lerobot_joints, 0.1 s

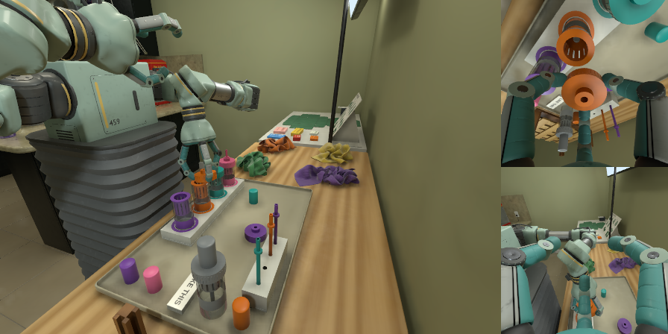R joints 73 66 -47 116 -37 56 -123, 398 -141 474, 0 100 0, 83 0 -55, 72, tips 0 -44 146, 38 22 146, -38 22 146. L joints 83 11 -78 117 -146 123 137, 402 -39 164, 17 -10 -98, 24 97 -6, 53, tips 0 34 146, 30 -17 146, -30 -17 146. Torso joints 404. Base. Camera 739 -537 431, -35 85 -39, 93 37 -2
{"right_j1.pos": 72.9, "right_j2.pos": 65.7, "right_j3.pos": -47.3, "right_j4.pos": 116.0, "right_j5.pos": -37.3, "right_j6.pos": 55.9, "right_j7.pos": -123.2, "right_grip.pos": 51, "right_thumb_x.pos": 0.0, "right_thumb_y.pos": -44.0, "right_thumb_z.pos": 146.1, "right_index_x.pos": 37.9, "right_index_y.pos": 21.6, "right_index_z.pos": 146.4, "right_middle_x.pos": -38.1, "right_middle_y.pos": 22.1, "right_middle_z.pos": 146.1, "left_j1.pos": 82.7, "left_j2.pos": 10.8, "left_j3.pos": -78.3, "left_j4.pos": 117.4, "left_j5.pos": -145.7, "left_j6.pos": 123.2, "left_j7.pos": 137.1, "left_grip.pos": 37, "left_thumb_x.pos": 0.0, "left_thumb_y.pos": 34.3, "left_thumb_z.pos": 145.6, "left_index_x.pos": 30.1, "left_index_y.pos": -17.2, "left_index_z.pos": 145.7, "left_middle_x.pos": -29.7, "left_middle_y.pos": -17.1, "left_middle_z.pos": 145.9, "t1.pos": 403.8, "forward.pos": 0.0, "left.pos": 0.0, "turn_left.pos": 0.0}

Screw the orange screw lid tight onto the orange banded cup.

{"right_j1.pos": 72.9, "right_j2.pos": 65.7, "right_j3.pos": -47.3, "right_j4.pos": 115.9, "right_j5.pos": -37.3, "right_j6.pos": 56.0, "right_j7.pos": -123.2, "right_grip.pos": 50, "right_thumb_x.pos": 0.0, "right_thumb_y.pos": -44.0, "right_thumb_z.pos": 146.1, "right_index_x.pos": 38.0, "right_index_y.pos": 21.6, "right_index_z.pos": 146.3, "right_middle_x.pos": -38.4, "right_middle_y.pos": 22.3, "right_middle_z.pos": 146.0, "left_j1.pos": 81.3, "left_j2.pos": 13.3, "left_j3.pos": -77.4, "left_j4.pos": 129.4, "left_j5.pos": -148.8, "left_j6.pos": 127.3, "left_j7.pos": 149.6, "left_grip.pos": 27, "left_thumb_x.pos": 0.0, "left_thumb_y.pos": 12.3, "left_thumb_z.pos": 137.3, "left_index_x.pos": 2.1, "left_index_y.pos": -1.7, "left_index_z.pos": 132.1, "left_middle_x.pos": -1.5, "left_middle_y.pos": -0.5, "left_middle_z.pos": 131.5, "t1.pos": 403.6, "forward.pos": -0.2, "left.pos": 0.1, "turn_left.pos": 0.0}
